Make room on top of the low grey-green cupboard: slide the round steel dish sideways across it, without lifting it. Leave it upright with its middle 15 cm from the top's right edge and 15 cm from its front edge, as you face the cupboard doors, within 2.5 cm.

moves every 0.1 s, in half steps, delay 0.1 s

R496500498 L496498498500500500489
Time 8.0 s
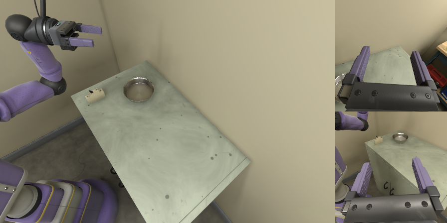C557 R447598229504507600599487497068e400628179 L459571351600507497499482402068e401623353

L500506502500500502500
L507520511501498508477
R498498500 L514540524502496514500
L519560532502496522489
L524576537501494528500
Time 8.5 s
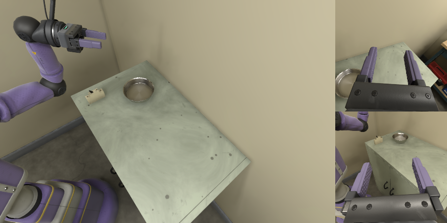C557 R447598229504507600599487497068e400628179 L462580355598518499502483401034e400625352

L524588539503494530489
L524594539502494532500
L522596537502492532488
L520598534502492532500
L519598532502492532489
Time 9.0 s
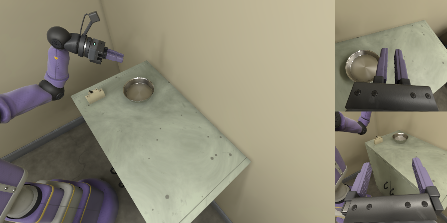C557 R447598229504507600599487497068e400628179 L470609367587549506514488402004e396629351

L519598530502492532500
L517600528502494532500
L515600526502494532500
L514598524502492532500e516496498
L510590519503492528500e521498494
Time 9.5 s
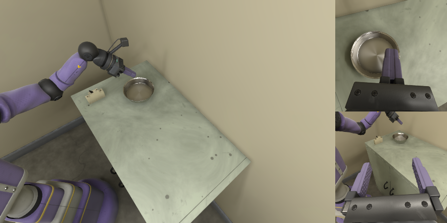C557 R447598229504507600599487497068e400628179 L476637375567573512522495403000e397629351

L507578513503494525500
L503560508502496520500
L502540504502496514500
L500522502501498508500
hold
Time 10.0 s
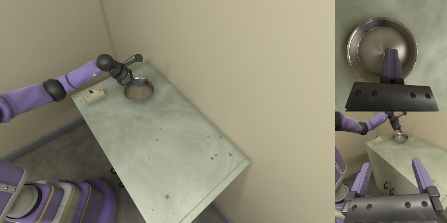C557 R447598229504507600599487497068e400628179 L477650377556582515525500403000e400628350

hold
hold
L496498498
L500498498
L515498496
